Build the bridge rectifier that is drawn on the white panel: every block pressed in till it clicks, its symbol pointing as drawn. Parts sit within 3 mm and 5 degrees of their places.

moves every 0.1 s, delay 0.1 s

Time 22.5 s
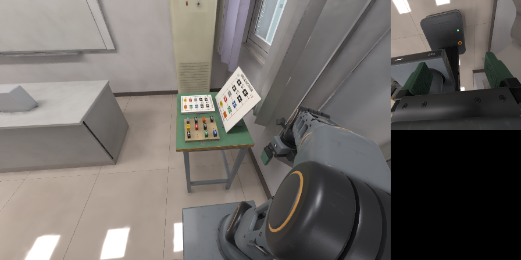C547 R578617323501600501600499510094e532539256

hold
B501500502
B502500508
B504500516
B506500524
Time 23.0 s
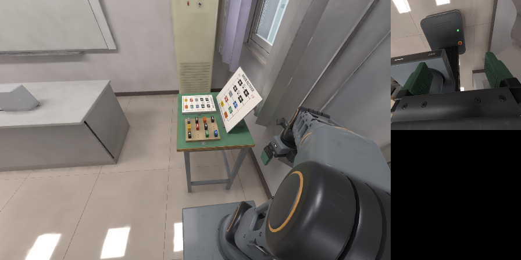C547 R578617323501600501600499510094e532539257

B508500531
B509500539
B511501546
R499500500 B513501552
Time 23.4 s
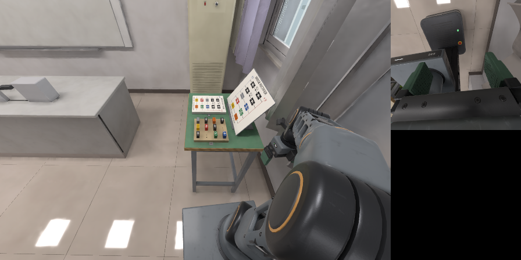C547 R578617323501600501600499510094e532539257

R499500501 B515501558
B516501562
B518501568
B519501573
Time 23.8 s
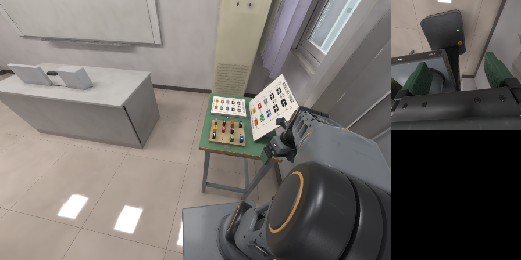C547 R578617323501600501600499510094e532539257

B520501577
B520502580
B521502582
B521502583
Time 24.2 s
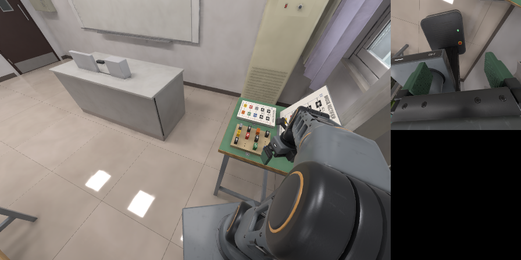C547 R578617323501600501600499510094e532539257

B521502582
B522502584
B522502583
B521502582
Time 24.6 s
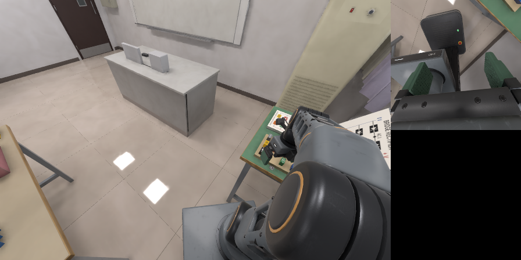C547 R578617323501600501600499510094e532539256

B520502579
B520502577
B519502573
B518502569
